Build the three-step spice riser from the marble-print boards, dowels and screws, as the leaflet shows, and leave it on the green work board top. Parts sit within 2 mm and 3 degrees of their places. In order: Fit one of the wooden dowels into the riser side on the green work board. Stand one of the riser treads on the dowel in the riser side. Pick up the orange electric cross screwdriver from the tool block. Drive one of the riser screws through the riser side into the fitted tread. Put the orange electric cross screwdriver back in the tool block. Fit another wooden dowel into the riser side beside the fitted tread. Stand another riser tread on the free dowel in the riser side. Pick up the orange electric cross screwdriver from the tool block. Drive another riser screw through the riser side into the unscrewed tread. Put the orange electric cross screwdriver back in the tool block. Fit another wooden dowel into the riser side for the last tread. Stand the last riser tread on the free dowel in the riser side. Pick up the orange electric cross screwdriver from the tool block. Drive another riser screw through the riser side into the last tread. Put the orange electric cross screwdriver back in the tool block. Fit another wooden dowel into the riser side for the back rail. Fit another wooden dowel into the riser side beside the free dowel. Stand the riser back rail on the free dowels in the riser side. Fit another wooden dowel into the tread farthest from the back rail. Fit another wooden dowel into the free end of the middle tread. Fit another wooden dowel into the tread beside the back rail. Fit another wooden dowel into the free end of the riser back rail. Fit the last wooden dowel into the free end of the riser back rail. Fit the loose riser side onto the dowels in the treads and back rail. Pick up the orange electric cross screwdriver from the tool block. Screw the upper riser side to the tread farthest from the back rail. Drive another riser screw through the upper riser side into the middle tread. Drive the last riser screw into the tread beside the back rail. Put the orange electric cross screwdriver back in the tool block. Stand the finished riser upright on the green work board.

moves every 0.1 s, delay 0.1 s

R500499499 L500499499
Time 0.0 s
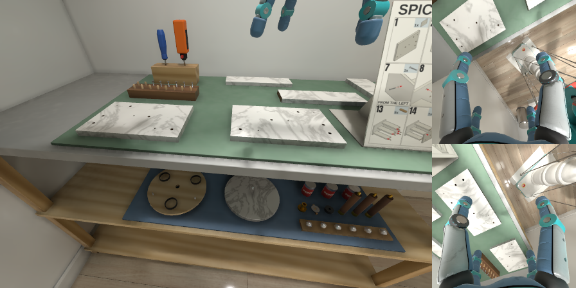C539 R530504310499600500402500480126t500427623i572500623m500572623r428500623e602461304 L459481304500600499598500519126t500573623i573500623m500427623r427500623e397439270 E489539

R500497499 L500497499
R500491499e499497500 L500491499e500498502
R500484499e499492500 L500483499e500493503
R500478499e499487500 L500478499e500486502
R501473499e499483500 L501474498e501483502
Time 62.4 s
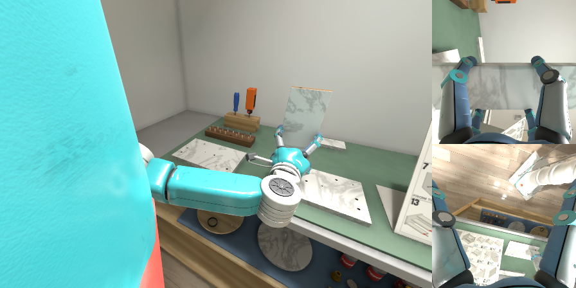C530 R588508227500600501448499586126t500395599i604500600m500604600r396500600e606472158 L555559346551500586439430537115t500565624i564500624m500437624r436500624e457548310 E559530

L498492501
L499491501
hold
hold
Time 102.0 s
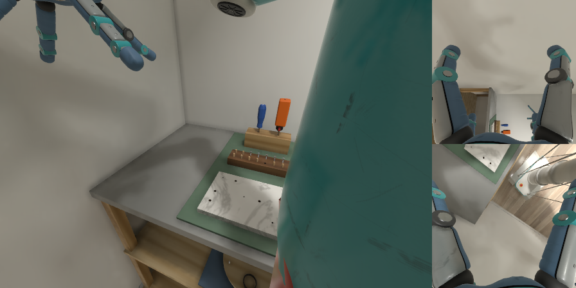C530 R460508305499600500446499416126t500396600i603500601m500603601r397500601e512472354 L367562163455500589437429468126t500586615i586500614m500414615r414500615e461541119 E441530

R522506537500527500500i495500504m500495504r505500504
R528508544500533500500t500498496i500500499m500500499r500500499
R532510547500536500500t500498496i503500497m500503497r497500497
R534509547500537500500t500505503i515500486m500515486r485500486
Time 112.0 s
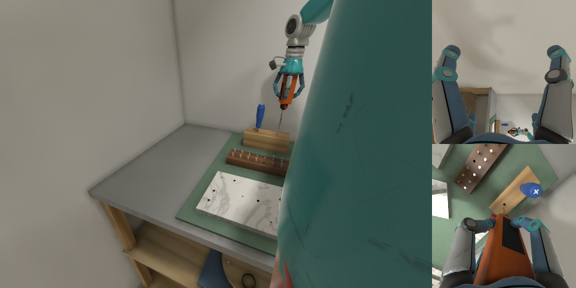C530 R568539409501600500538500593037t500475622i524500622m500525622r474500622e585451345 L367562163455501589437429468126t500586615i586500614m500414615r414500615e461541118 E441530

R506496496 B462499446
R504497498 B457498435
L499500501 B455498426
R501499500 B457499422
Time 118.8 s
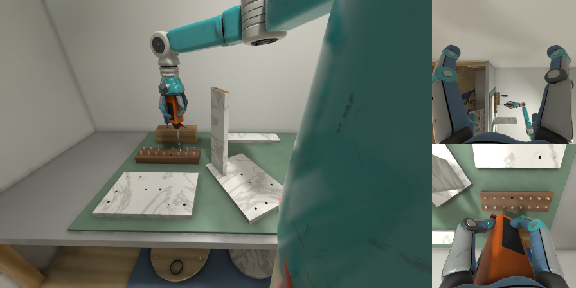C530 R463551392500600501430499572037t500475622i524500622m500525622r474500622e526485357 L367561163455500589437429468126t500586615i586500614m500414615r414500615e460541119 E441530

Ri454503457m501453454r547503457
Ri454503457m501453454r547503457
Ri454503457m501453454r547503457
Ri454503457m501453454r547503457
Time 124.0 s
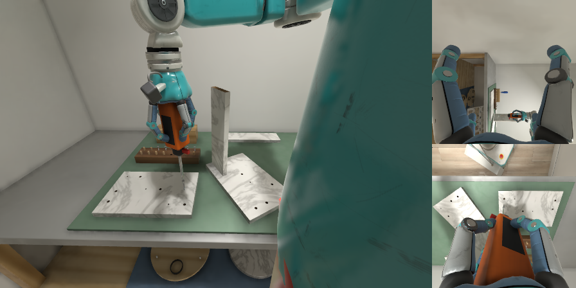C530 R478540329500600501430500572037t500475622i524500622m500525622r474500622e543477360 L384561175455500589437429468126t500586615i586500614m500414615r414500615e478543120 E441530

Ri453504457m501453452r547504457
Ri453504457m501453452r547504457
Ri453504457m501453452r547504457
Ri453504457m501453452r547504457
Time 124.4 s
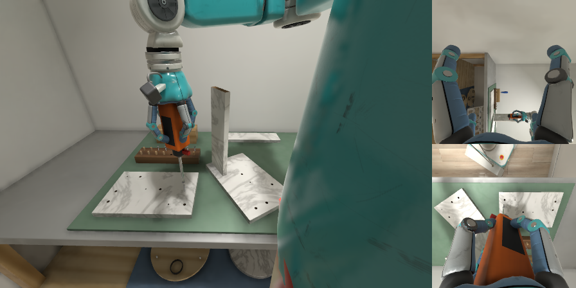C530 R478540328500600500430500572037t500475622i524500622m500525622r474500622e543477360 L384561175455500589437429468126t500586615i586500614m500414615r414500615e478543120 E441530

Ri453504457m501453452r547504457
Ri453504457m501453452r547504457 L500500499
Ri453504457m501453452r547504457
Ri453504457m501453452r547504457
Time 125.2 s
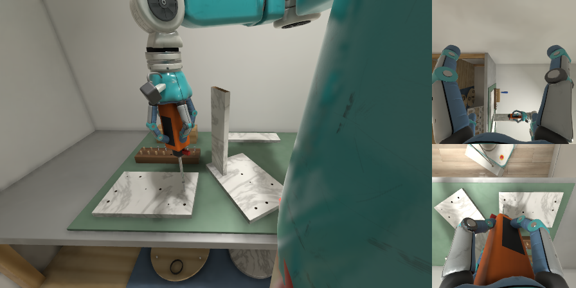C530 R478540329500600500430500572037t500475622i524500622m500525622r474500622e543477360 L384561175455500589437429468126t500586615i586500614m500414615r414500615e478543120 E441530

Ri453504458m501453452r547504457 B464500500
Ri453504458m501453452r547504457 B456500499
Ri453504457m501453452r547504457 B455500499
Ri453504457m501453452r547504457 L499499501 B461500499
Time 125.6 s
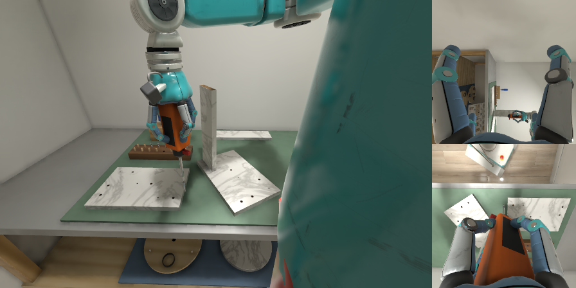C530 R479540328500600500430500572037t500475622i524500622m500525622r474500622e543477360 L384561175455500589437429468126t500586615i586500614m500414615r414500615e478543120 E441530

Ri453504457m501453451r547504457 B475500499
Ri453504457m501453451r547504457 B488500503
Ri453504457m501453451r547504457 B497500514
Ri453504457m501453451r547504457 B499500533
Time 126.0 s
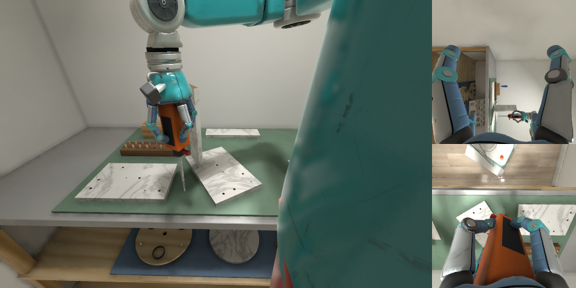C530 R478540329500600501430500572037t500475622i524500622m500525622r474500622e542477361 L384561175454500589437429468126t500586615i586500614m500414615r414500615e478543120 E441530

R499498499i453504457m501453451r547504457 L501500499 B499500550
Ri453504457m501453451r547504457 L502499497 B499502557
Ri453504457m501453451r547504457 B499503555
Ri453504457m501453451r547504457 B500504547
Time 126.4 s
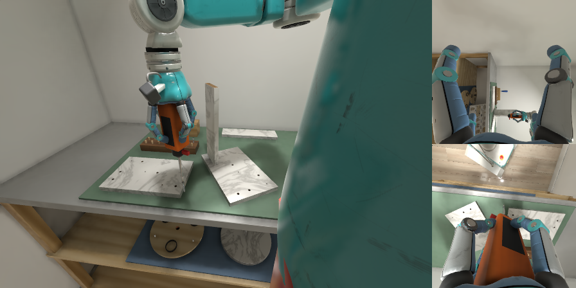C530 R478540328500600500430500572037t500475622i524500622m500525622r474500622e542477360 L384561175455500589437429468126t500586615i586500614m500414615r414500615e478543120 E441530

Ri453504457m501453451r547504457 B500505531
Ri453504457m501453451r547504457 L500499501 B504506512
R502498500i453504457m501452451r547504457 L500499502 B515507502
R500498500i453504457m501452451r547504457 B529507495
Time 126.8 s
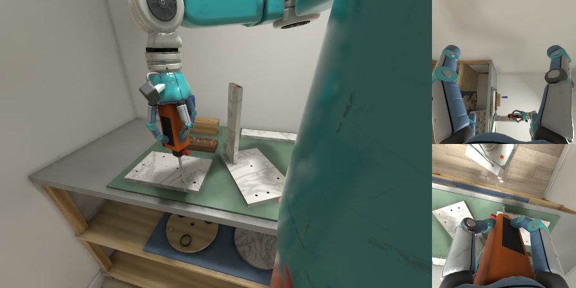C530 R478540328500600500430500572037t500475622i524500622m500525622r474500622e542477360 L384561175455500589437429468126t500586615i586500614m500414615r414500615e478543120 E441530

Ri453504457m501452451r547504457 B542504482
Ri453504457m501452451r547504457 B549503478
Ri453504457m501452451r547504457 B550502478
R502497499i453504457m501452451r547504457 L501498499 B546501479
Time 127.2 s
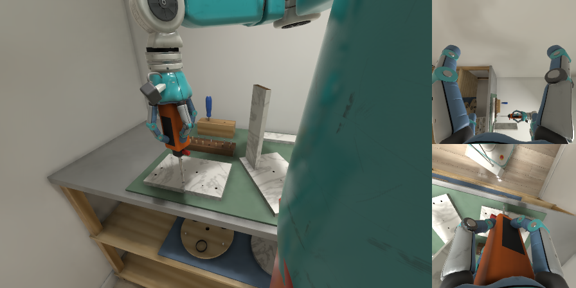C530 R478540328500600500430500572037t500475622i524500622m500525622r474500622e543477360 L384561175455500589437429468126t500586615i586500614m500414615r414500615e478543120 E441530

Ri453504457m501452451r547504457 B536501480
Ri453504457m501452451r547504457 L503498498 B520501483
Ri453504457m501452451r547504457 B507501483
Ri453504457m501452451r547504457 B500500486
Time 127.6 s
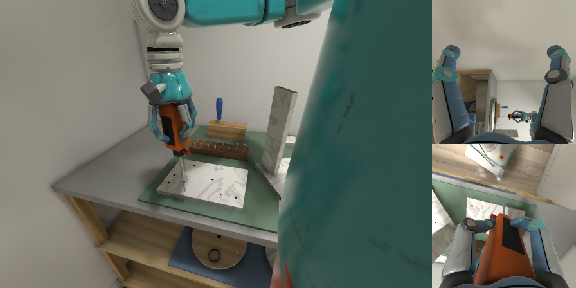C530 R479540328501600500430501572037t500475622i524500622m500525622r474500622e545477359 L385562175455501589437429468126t500586615i586500614m500414615r414500615e479543119 E441530

Ri453504458m501452451r547504457 B499499486
Ri453504458m501452451r547504457 B500499479
Ri453504458m501452451r547504457 B499498472
Ri453504458m501452451r547504457 L500499501 B499498464
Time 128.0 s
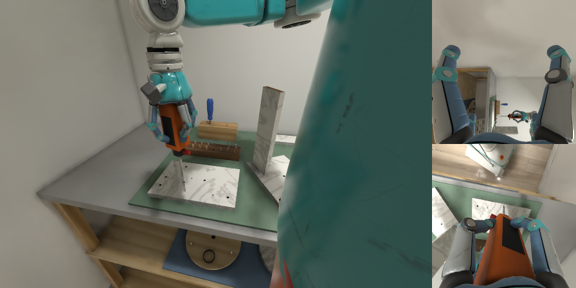C530 R478540329500600500430500572037t500475622i524500622m500525622r474500622e543477360 L384561175455500589437429468126t500586615i586500614m500414615r414500615e478543120 E441530

Ri453504458m501452451r547504457 B499497459
Ri453504458m501452451r547504457 B499496454
R500498501i453504458m501452451r547504457 L499499501 B499495445
Ri453504458m501452451r547504457 B499495438
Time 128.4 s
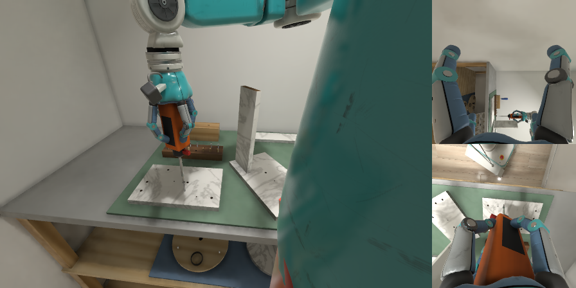C530 R479540329500600500430500572037t500475622i524500622m500525622r474500622e543477360 L384561175455500589437429468126t500586615i586500614m500414615r414500615e478544120 E441530

Ri453505458m501452451r547504457 B499493434
R501498499i453505458m501452451r547504457 L500499500 B499492431
Rt500535476i453505458m501452451r547504457 B498491426
Ri453505458m501452451r547504457 B498489421
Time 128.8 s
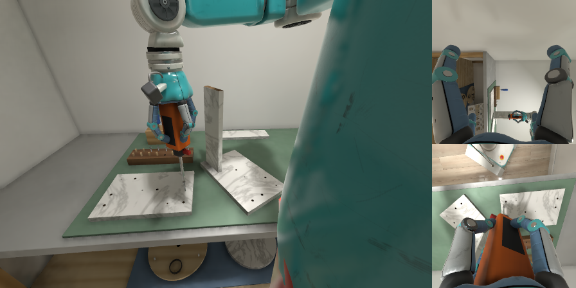C530 R479540329500600500430500572037t500475622i524500622m500525622r474500622e543477360 L384561175455500589437429468126t500586615i586500614m500414615r414500615e478544121 E441530

Ri453505458m501452451r547504457 B499488416
Ri453505457m501452450r547504456 B500486414
Ri453505457m501452450r547505456 B500484415
R500498501500501500500i453505457m501452450r546505457 L500499501 B499484414
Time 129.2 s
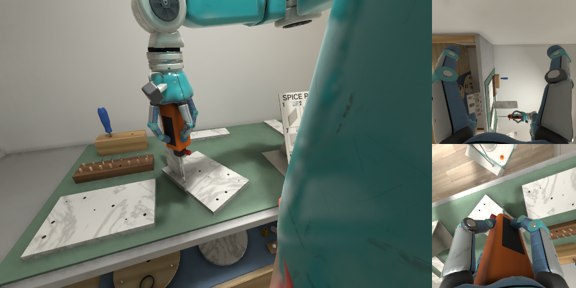C530 R479540329500600500430500572037t500475622i524500622m500525622r474500622e543477360 L384561175455500589437429468126t500586615i586500614m500414615r414500615e478544121 E441530

Ri453505457m501452450r546505457 B499481417
Ri453505457m501452450r546505457 B499479419
Ri453505457m501452450r546505457 B498477418
Ri453505457m501452450r546505457 B497476421
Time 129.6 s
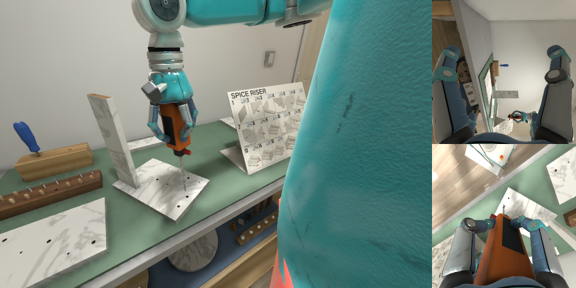C530 R479540329500600500431500572037t500475622i524500622m500525622r474500622e544477360 L384561176455500589437429468126t500586615i586500614m500414615r414500615e478544121 E441530

Ri453505457m501452450r546505457 B497474424
Ri453505457m501452450r546505457 B498471427
Ri453505457m501452450r546505457 B497469433
Ri453505457m501452450r546505457 B496469441
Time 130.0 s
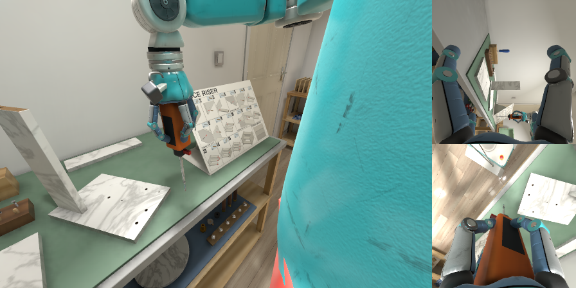C530 R479540329500600500431500572037t500475622i524500622m500525622r474500622e544477361 L384561176455500589437429468126t500586615i586500614m500414615r414500615e478544121 E441530

Ri453505457m501452450r546505457 B496467440
Ri453505457m501452450r546505457 B496465440
Ri453505457m501452450r546505457 B496463450
Ri453505457m501452450r546505457 L501499500 B495463454
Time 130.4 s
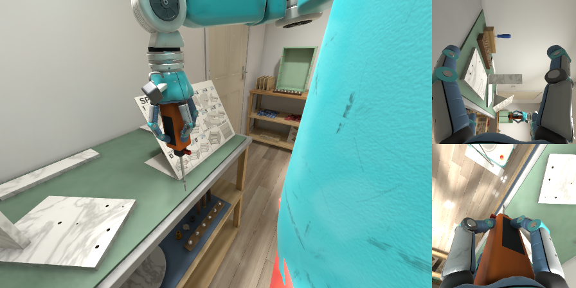C530 R479540329500600500431500572037t500475622i524500622m500525622r474500622e544477361 L384561176455500589437429468126t500586615i586500614m500414615r414500615e478544121 E441530

Ri453505457m501452450r546505457 B496461454
Ri453505457m501452450r546505457 B497460456
Ri453505457m501452450r546505457 B498459464
R499499501500499500500i453505457m501452450r546505457 B499458473
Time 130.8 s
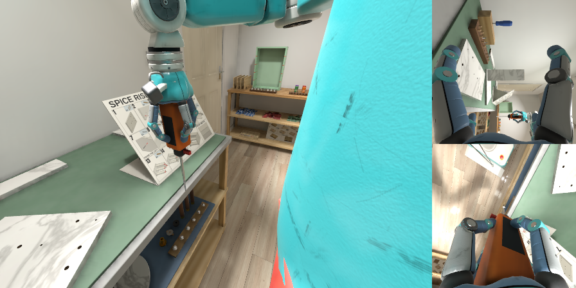C530 R479540329500600500431500572037t500475622i524500622m500525622r474500622e544477361 L384561176455500589437429468126t500586615i586500614m500414615r414500615e478544121 E441530

Ri453505457m501452450r546505457 B500458477
Ri453505457m501452450r546505457 L501499498 B501457484
Rt500534476i453505457m501452450r546505457 B506457489
R500497500i453505457m501452450r546505457 B518456489
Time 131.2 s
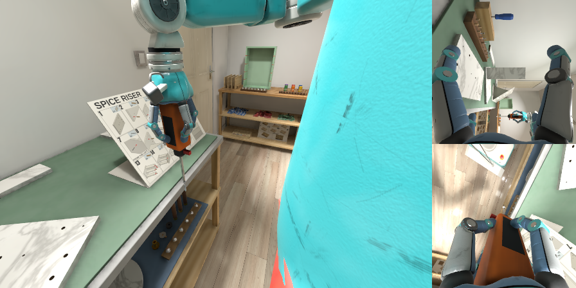C530 R479540329500600500430500572037t500475622i524500622m500525622r474500622e544477360 L384561175455500589437429468126t500586615i586500614m500414615r414500615e478543120 E441530

Ri453505457m501452450r546505457 B531457508
R493500502i453505457m501452450r546505457 L496501501 B535460523
Ri453505457m501452450r546505457 B527460524
Ri453505457m501452450r546505457 L503498497
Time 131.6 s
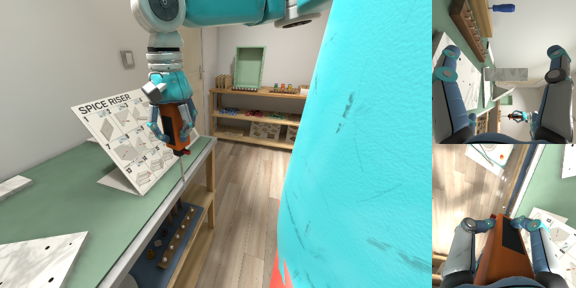C530 R479540329500600500430500572037t500475622i524500622m500525622r474500622e544477360 L384561175454500589437429468126t500586615i586500614m500414615r414500615e479543120 E441530

Ri453505457m501452450r546505457
Ri453505457m501452450r546505457
Ri453505457m501452450r546505457
Ri453505457m501452450r546505457
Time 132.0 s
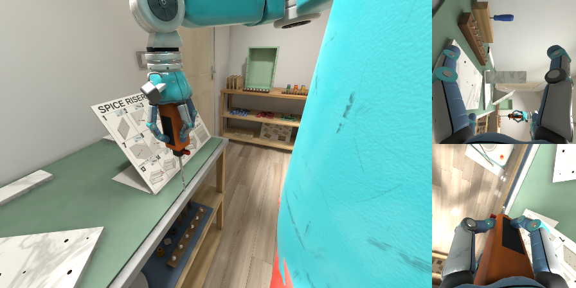C530 R478540329500600501430500572037t500475622i524500622m500525622r474500622e542477361 L384561175454500589437429468126t500586615i586500614m500414615r414500615e477544121 E441530

Ri453505457m501452450r546505457
Ri453505457m501452450r546505457
Ri453505457m501452450r546505457
Ri453505457m501452450r546505457
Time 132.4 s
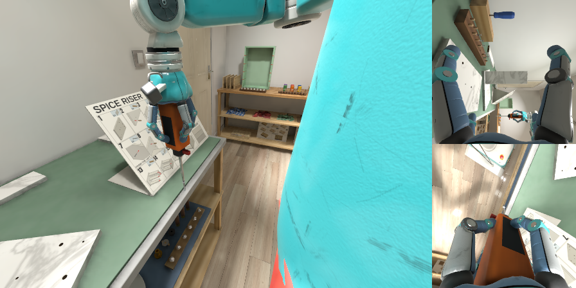C530 R478540329500600500430500572037t500475622i524500622m500525622r474500622e543477360 L384561175455500589437429468126t500586615i586500614m500414615r414500615e478543120 E441530

Ri453505457m501452450r546505457
Ri453505457m501452450r546505457 B500500500 E505501
Ri453505457m501452450r546505457 E522502
Ri453505457m501452450r546505457 E550503
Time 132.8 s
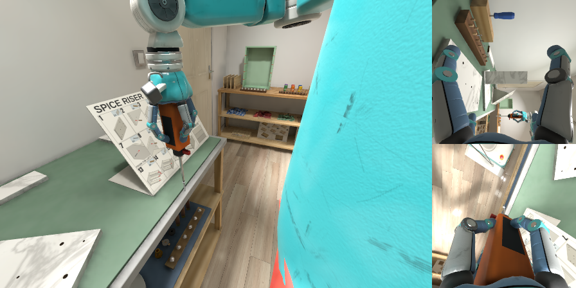C530 R479540328500600500430500572037t500475622i524500622m500525622r474500622e544477359 L384562175455501589437429468126t500586615i586500614m500414615r414500615e479543119 E441530

R496498499500499500500i453505457m501452450r546505457 L501500495500499500500 E583504
Ri453505457m501452450r546505457 L498501498 E613506
Ri453505457m501452450r546505457 L500500500 E636508
R504497498i453505457m501452450r546505457 L503497500 E650509
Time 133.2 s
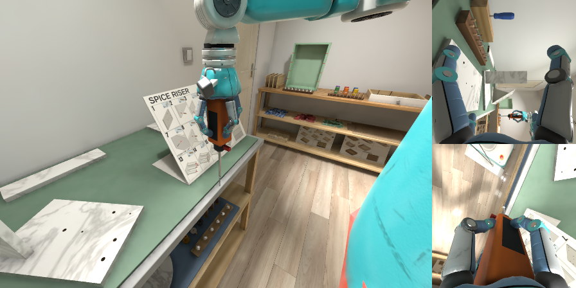C531 R509540331501600500454500589037t500475622i524500622m500525622r474500622e581477341 L374561211482500598430429488126t500586615i586500614m500414615r414500615e449543131 E458531

R505496496i453505457m501452450r546505457 L503497500 E655509
R503497498i453505457m501452450r546505457 L501499502 E651508
R501499500500501500500i453505457m501452450r546505457 E637507
Ri453505457m501452450r546505457 L500499501 E614506
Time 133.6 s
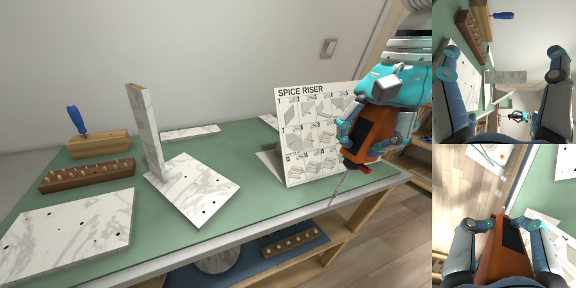C533 R571539304501600500518500598037t500475622i524500622m500525622r474500622e634476269 L391560292546500589437429532126t500586615i586500614m500414615r414500615e401542184 E496533

Ri453505457m501452450r546505457 L500498499500501500500 E583505
Ri453505457m501452450r546505457 E549503
Ri453505457m501452450r546505457
Ri453505457m501452450r546505457
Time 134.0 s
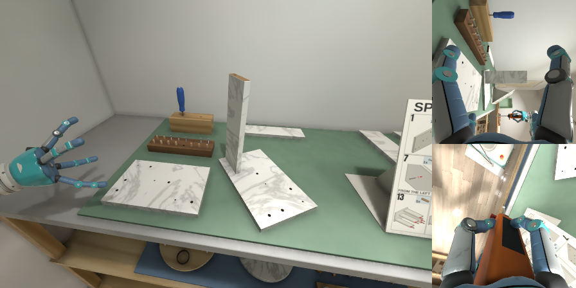C535 R596538269501600500557500582037t500475622i524500622m500525622r474500622e639475211 L427559331579500562456429555126t500586615i586500614m500414615r414500615e391542228 E520534

Ri453505457m501452450r546505457
Ri453505457m501452450r546505457
Ri453505457m501452450r546505457
Rt500534477i453505457m501452450r546505457
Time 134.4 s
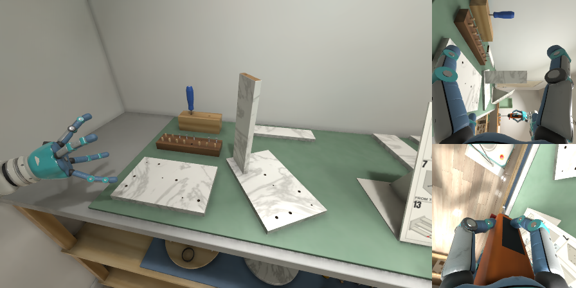C535 R597538266501600500559500581037t500475622i524500622m500525622r474500622e638475207 L430559333580500559458429557126t500586615i586500614m500414615r414500615e391542231 E522535

Ri453505457m501452450r546505457 L500499499500500501500t500504496i504500497m500496497r496500497
Ri453506457m501452450r546505457 L503500494501502503500t500510492i510500493m500490493r490500493
Ri453506457m501452450r546505457 L507502488502506506500
Ri453506457m501452450r546505457 L514503478505511511500
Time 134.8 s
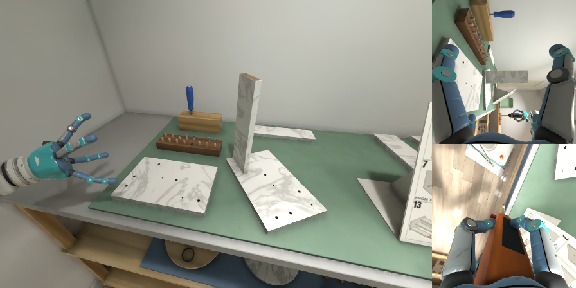C535 R597538266501600500559500581037t500475622i524500622m500525622r474500622e638475207 L430560332581501559460428557126t500589612i589500612m500410613r411500613e391541231 E522535

Ri453506457m501452450r546505457 L519505468507516515500i504500497
Ri453506457m501452450r546505457 L522506462509520518500t500501499
Ri453506457m501452450r546505457 L524506460510522518500
Ri453506457m501452450r546505457 L523506461512523517500
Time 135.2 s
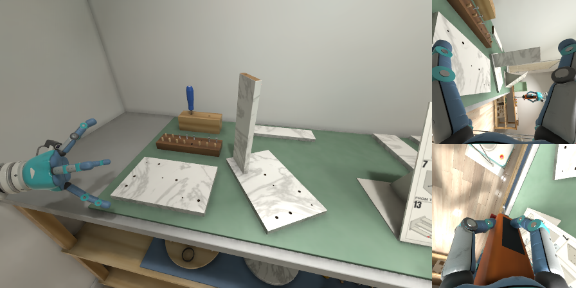C535 R597538266501600500559500581037t500475622i524500622m500525622r474500622e638475207 L438563319590515540489417555126t500595607i594500609m500404608r405500608e385538228 E522535

Ri453506457m501452450r546506457 L522505462515525516500
Ri453506457m501452450r546506457 L520504466518525514500
Ri453506457m501452450r546506457 L519502469520525512500
Ri453506457m501452450r546506457 L519500473523526510500
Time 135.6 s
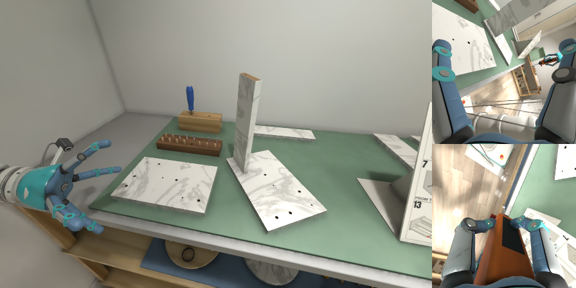C535 R597538266501600500559500581037t500475622i524500622m500525622r474500622e638475207 L448566302594532512526409532126t500596607i595500609m500404608r405500608e380534228 E522535

Ri453506457m501452450r546506457 L521498477526526507500
Ri453506457m501452450r546506457 L524495483530525503500
Ri453506457m501452450r546506457 L525493490532524500500
Ri453506457m502452450r546506457 L527491497533522498500
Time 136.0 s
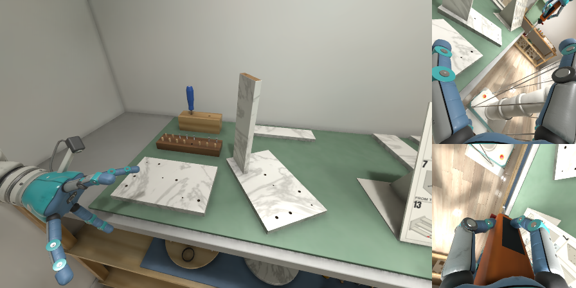C535 R597538266501600500559500581037t500475622i524500622m500525622r474500622e638475207 L457566292591541491539410482126t500596607i595500609m500404608r405500608e379533232 E522535

Ri453506457m502452450r546506457 L530489504535519495500
Ri453506457m502452450r546506457 L533487512538516492500
Ri453506457m502452450r546506457 L536487518540515491500
Ri453506457m502452450r546506457 L537488524540513491500e527517520
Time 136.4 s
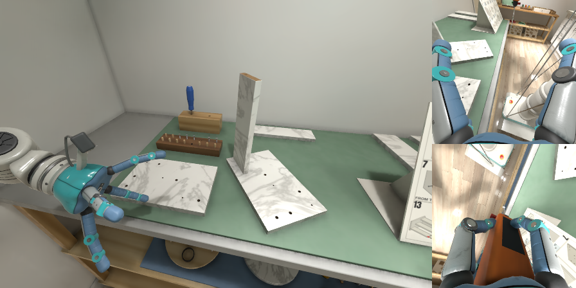C535 R597538266501600500559500581037t500475622i524500622m500525622r474500622e638475207 L470562293590541487521433429126t500596607i595500609m500404608r405500608e384538239 E522535

Ri453506457m502452450r546506457 L537489530540510491500
Ri453506457m502452450r546506457 L537491535541507492500
Ri453506457m502452450r546506457 L534494538540504493500
Ri453506457m502452450r546506457 L532497542539502496500
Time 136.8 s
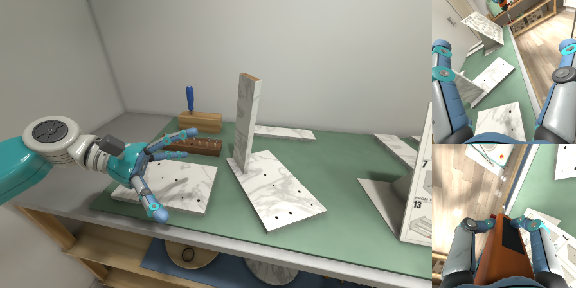C535 R597538266501600500559500581037t500475622i524500622m500525622r474500622e638475207 L487557306594534496501485401126t500596607i595500609m500404608r405500608e396544249 E522535

Ri453506457m502452450r546506457 L529501545537500499500
Ri453506457m502452450r546506457 L524507547533499501500
Ri453506457m502452450r546506457 L519512547530497504500
Ri453506457m502452450r546506457 L513515544525496506500
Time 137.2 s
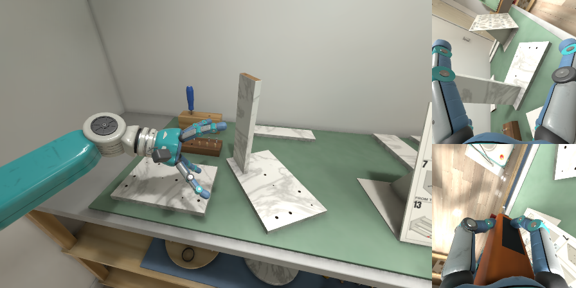C535 R597539266501600500559500581037t500475622i524500622m500525622r474500622e638475207 L500558326595529512500539408126t500596607i595500609m500404608r405500608e409547260 E522535

Ri453506457m502452450r546506457 L509516540520495506500
Ri453506457m502452450r546506457 L506513529513496505500
Ri453506457m502452450r546506457 L504508518508497504500
Ri453506457m502452450r546506457 L501503508504499502500
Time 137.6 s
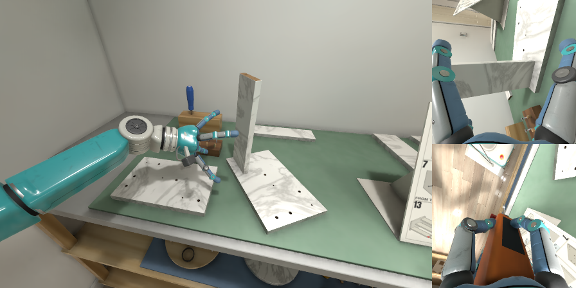C535 R597539266501600500559500581037t500475622i524500622m500525622r474500622e638475207 L505565343592530527501564423126t500596607i595500609m500404608r405500608e417546268 E522535

Ri453506457m502452450r546506457
Ri453506457m502452450r546506457
Ri453506457m502452450r546506457
Ri453506457m502452450r546506457
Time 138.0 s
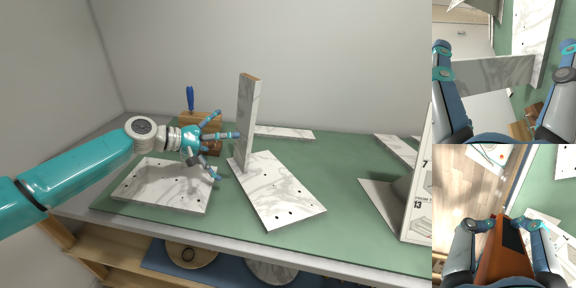C535 R597539266501600500559500581037t500475622i524500622m500525622r474500622e638475207 L505566346591531528501567426126t500596607i595500609m500404608r405500608e418546270 E522535

Ri453505457m502452450r546506457
Ri453505457m502452450r546506457
Ri453505457m502452450r546506457
Ri453505457m502452450r546506457 L500498500
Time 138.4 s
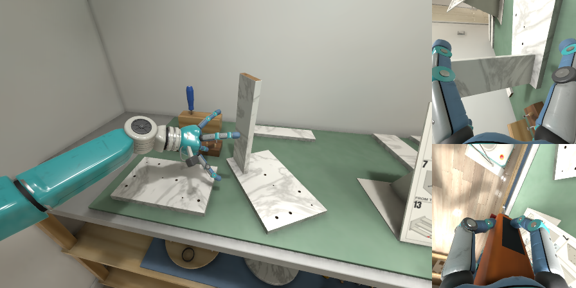C535 R597539266501600500559500581037t500475622i524500622m500525622r474500622e638475207 L505566346591531528501567426126t500596607i595500609m500404608r405500608e418546269 E522535

Ri453505457m502452450r546506457 L502500501501500498500
Ri453505457m502452450r546506457 L505502502502500495500
Ri453505457m502452450r546506457 L511505503503501490500
Ri453505457m502452450r546506457 L516507505505501486500
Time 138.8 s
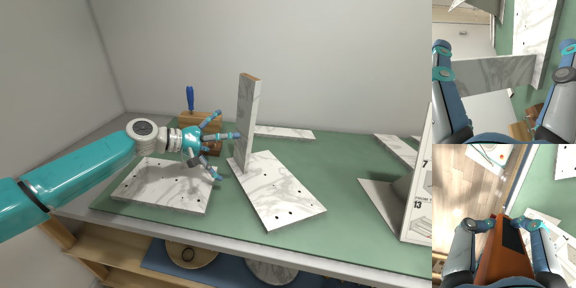C535 R597539266501600500559500581037t500475622i524500622m500525622r474500622e638475207 L506567346592527529503568427126t500596607i595500609m500404608r405500608e420547269 E522535

Ri453505457m502452450r546506457 L518508505505501485500
Ri453505457m502452450r546506457 L518507505504501486500
Ri453505457m502452450r546506457 L518504504503500490500
Ri453505457m502452450r546506457 L517502504503500495500
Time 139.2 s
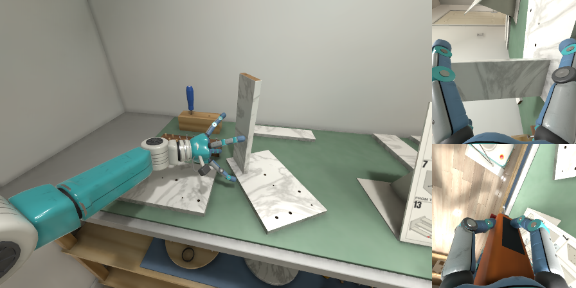C535 R597539266501600500559500581037t500475622i524500622m500525622r474500622e638475207 L513570349596506528516570431126t500596607i595500609m500404608r405500608e434547271 E522535

R500497499i453505457m502452450r546506457 L515500504502500498500
Ri453505457m502452450r546506457 L512499503
Ri453505457m502452450r546506457 L508498502
Ri453505457m502452450r546506457 L504498501
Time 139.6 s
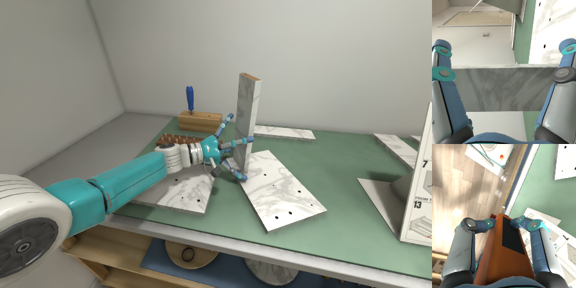C535 R597538266501600500559500581037t500475622i524500622m500525622r474500622e638475207 L520571351596500529520571433126t500596607i595500609m500404608r405500608e441544274 E522535

Ri453505457m502452450r546506457 L502498500
Ri453505457m502452450r546506457
Ri453505457m502452450r546506457 L500499499
Ri453505457m502452450r546506457 Lt500495504i495500504m500505503r506500504
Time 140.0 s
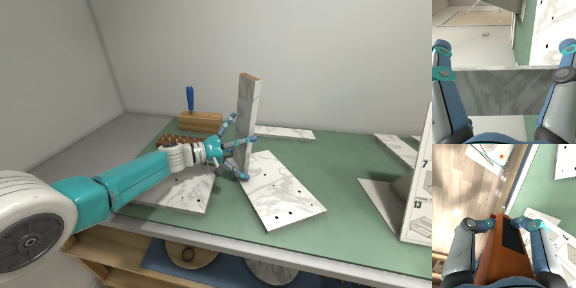C535 R597538266501600500559500581037t500475622i524500622m500525622r474500622e638475207 L521571352596500529520571433126t500596607i595500609m500404608r405500608e442544275 E522535

Ri453505457m502452450r546506457
Ri453505457m502452450r546506457 Lt500495504m500505503
Ri453505457m502452450r546506457 Lt500495504i497500502m500505503r505500503
Ri453505457m502452450r546506457 Lt500495504i498500501m500505504r504500503
